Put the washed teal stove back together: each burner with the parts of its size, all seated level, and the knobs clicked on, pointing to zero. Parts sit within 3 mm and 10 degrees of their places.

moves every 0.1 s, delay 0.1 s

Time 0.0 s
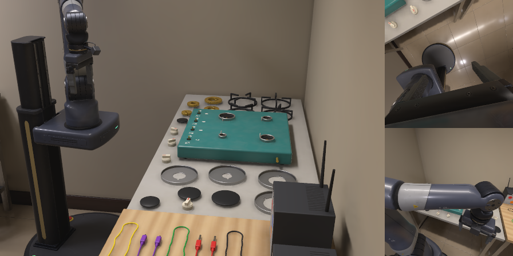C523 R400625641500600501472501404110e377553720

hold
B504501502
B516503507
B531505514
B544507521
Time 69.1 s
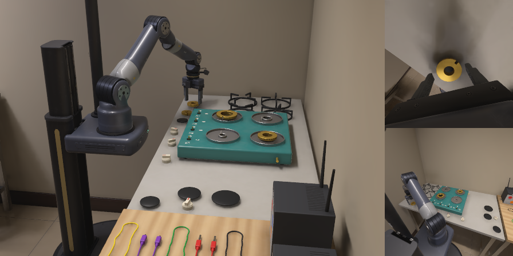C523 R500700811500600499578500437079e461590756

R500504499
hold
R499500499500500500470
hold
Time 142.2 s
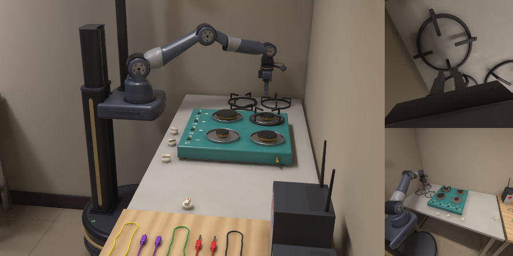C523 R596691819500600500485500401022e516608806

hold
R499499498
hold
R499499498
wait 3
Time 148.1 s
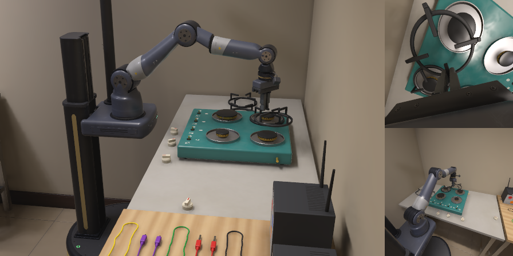C523 R574666690500600500420500440007e494590715

B500459501
B500471501
B500482501
hold
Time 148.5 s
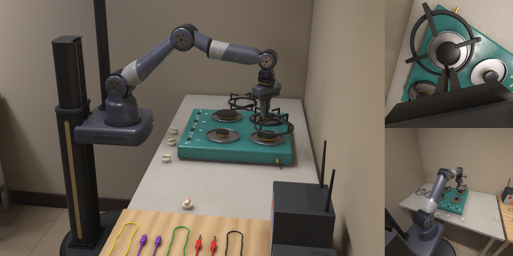C523 R571666673500600501420500440007e492590697

hold
R498498503 B500500500
R494499508
R489501513
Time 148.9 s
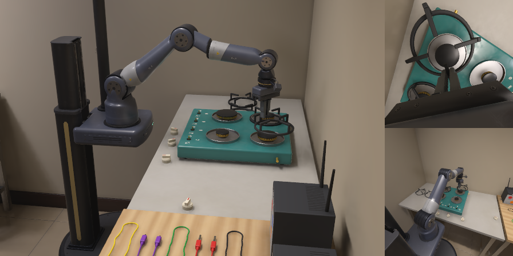C523 R571666672499600500420500440007e491589696

R489502514
R491503512499501500500
R494504508
R496505505
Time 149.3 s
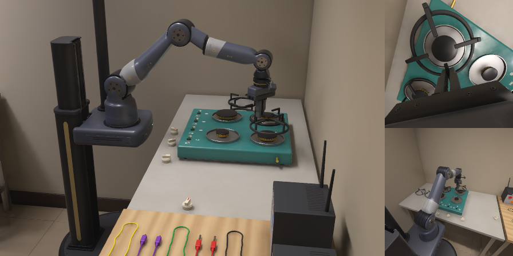C523 R567668677499600500420499440007e488585698

R498509501500500499500
R499514500
R499517499
R500517500
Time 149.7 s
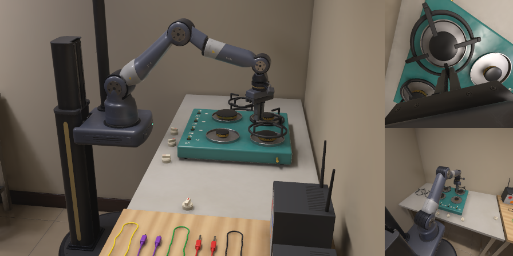C523 R566673679500600500420500441007e489585699

R500517500
R499515500
R499508499
R499501499
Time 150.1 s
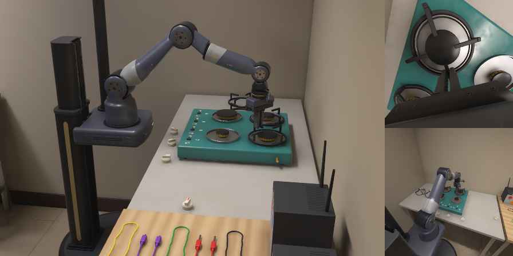C523 R566681679500600500420500441007e491588698

R499499500
hold
R499500500500500500511
R499499500
hold
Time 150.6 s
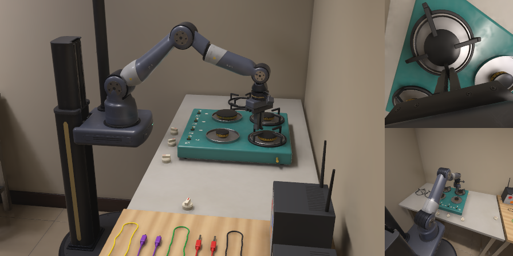C523 R566682679500600500420500441008e491588698

hold
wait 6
R499499501
hold
hold
